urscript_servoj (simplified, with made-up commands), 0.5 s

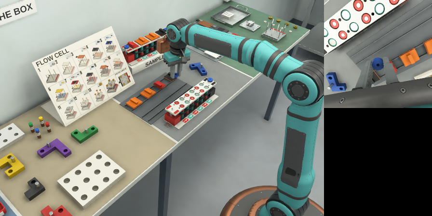R joints -14 7 92 0 81 16, 709 166 134, 0 0 -100, 2 100 0, 24. Camera -273 859 1030, 62 -39 -68, -51 -86 3
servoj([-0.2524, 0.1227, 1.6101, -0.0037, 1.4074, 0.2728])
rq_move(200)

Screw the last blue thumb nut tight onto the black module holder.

servoj([-0.3382, 0.0549, 1.6905, -0.0008, 1.3994, -0.0835])
rq_move(222)
